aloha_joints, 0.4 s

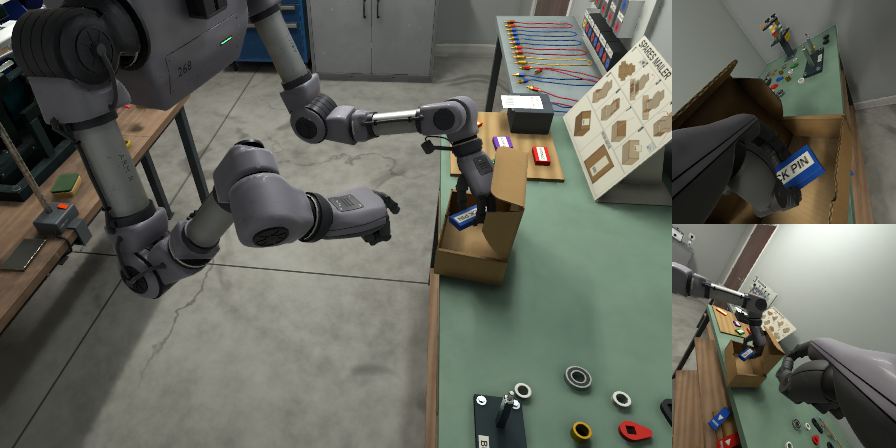R joints 6 10 136 52 -93 -27, 438 -146 1136, 19 28 -94, 51 79 34, 0, tips 33 78 94, 26 110 121, 5 40 64, -11 38 59, -27 37 54. L joints 16 -1 90 22 -77 -37, 547 201 937, 0 0 -100, -79 62 0, 34, tips 15 -21 124, 22 -69 126, 5 -69 125, -12 -43 55, -28 -40 51. Torso joints 597. Base. Camera 636 -651 1660, -33 66 -67, 91 41 -5
[0.279, -0.009, 1.578, 0.382, -1.345, -0.652, 0.35, 0.015, -0.021, 0.124, 0.022, -0.069, 0.126, 0.005, -0.069, 0.125, -0.012, -0.043, 0.055, -0.028, -0.040, 0.051, 0.106, 0.171, 2.369, 0.915, -1.621, -0.474, 0.00, 0.033, 0.078, 0.094, 0.026, 0.110, 0.121, 0.005, 0.040, 0.064, -0.011, 0.038, 0.059, -0.027, 0.037, 0.054, 0.597, 0.000, 0.000, 0.000]

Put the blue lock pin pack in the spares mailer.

[0.311, -0.026, 1.353, 0.399, -1.166, -0.744, 0.20, 0.016, -0.034, 0.121, 0.022, -0.064, 0.124, 0.005, -0.064, 0.123, -0.012, -0.042, 0.056, -0.027, -0.039, 0.052, 0.107, 0.174, 2.368, 0.919, -1.619, -0.473, 0.00, 0.033, 0.078, 0.094, 0.026, 0.110, 0.121, 0.005, 0.040, 0.064, -0.011, 0.038, 0.058, -0.027, 0.037, 0.054, 0.598, 0.000, 0.000, 0.000]
